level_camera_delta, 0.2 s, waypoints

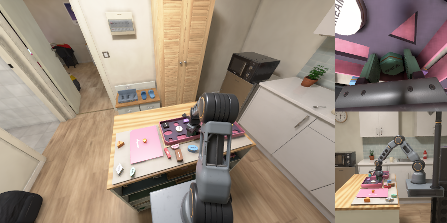R 176 650 505, 0 100 -1, 70 0 72, 50. Base. Camera 1581, 0 66 75, 100 0 0

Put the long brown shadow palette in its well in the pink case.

R500497500500500500506 B500500500
